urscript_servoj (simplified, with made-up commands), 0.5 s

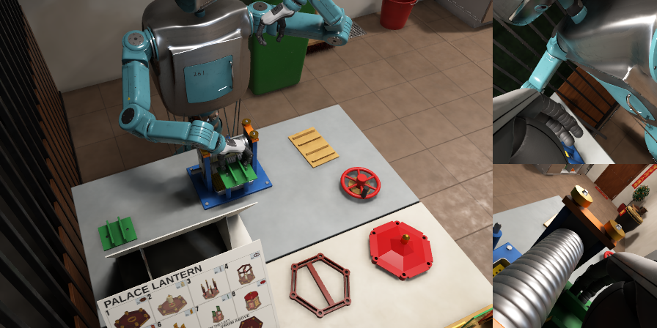R joints 81 21 -52 71 89 -85 -47, 576 -78 144, 1 0 -100, 1 100 0, 57, tips 15 10 124, 21 83 125, 4 83 125. L joints 96 49 -27 122 136 -102 -7, 285 192 372, 0 0 -100, 18 98 0, 38, tips 15 -20 124, 21 -74 125, 4 -73 125. Torso joints 238. Base. Camera 1447 -412 1246, -59 26 -76, 40 91 0
right: servoj([1.4122, 0.3698, -0.9108, 1.2462, 1.5478, -1.4907, -0.8203])
right: rq_move(103)
right: set_thumb([0.015, 0.010, 0.124])
right: set_index([0.021, 0.083, 0.125])
right: set_middle([0.004, 0.083, 0.125])
left: servoj([1.6750, 0.8619, -0.4683, 2.1350, 2.3696, -1.7877, -0.1234])
left: rq_move(153)
left: set_thumb([0.015, -0.020, 0.124])
left: set_index([0.021, -0.074, 0.125])
left: set_middle([0.004, -0.073, 0.125])
set_torso([0.238])
set_base([0.000, 0.000, 0.0000])

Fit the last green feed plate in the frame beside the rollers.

right: servoj([1.5046, 0.4193, -0.9056, 1.3584, 1.5255, -1.4871, -0.5285])
right: rq_move(94)
right: set_thumb([0.015, 0.008, 0.124])
right: set_index([0.021, 0.085, 0.125])
right: set_middle([0.004, 0.085, 0.125])
left: servoj([1.6723, 0.8628, -0.4682, 2.1359, 2.3686, -1.7872, -0.1249])
